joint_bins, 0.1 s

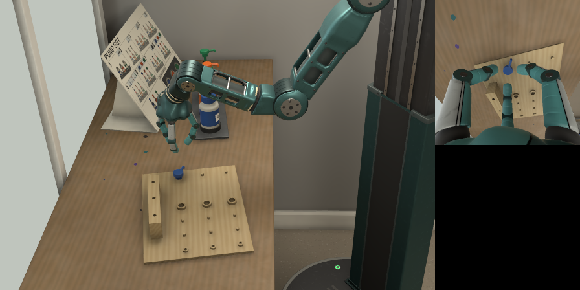R joints 30 25 91 -24 -83 -145, 474 -279 108, 0 0 -100, -36 93 0, 39, tips 0 -28 152, 24 14 152, -24 14 152. Torso joints 779. Base. Camera 1084 1072 1094, -40 -73 -56, -86 51 -5

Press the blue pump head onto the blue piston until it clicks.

125 127 123 128 134 129 67 128 128 128 128 128 128 128 128 128 128 128 128 128
